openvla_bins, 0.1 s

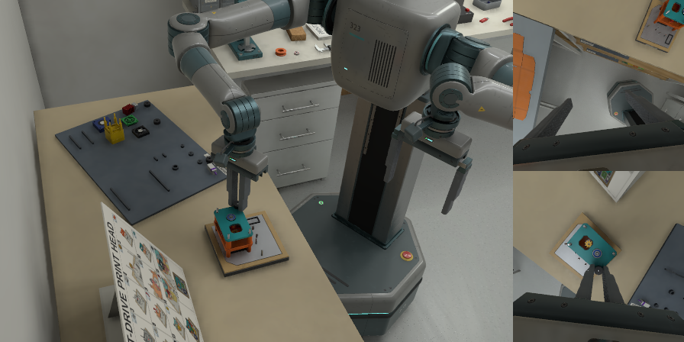R -45 76 1345, -4 75 66, -81 -41 41, 19. L 342 42 1178, -4 75 66, -74 -46 49, 128. Base. Camera 1043, 4 -75 -66

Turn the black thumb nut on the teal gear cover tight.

128 128 128 126 161 157 0 128 128 128 128 128 128 255 128 128 128
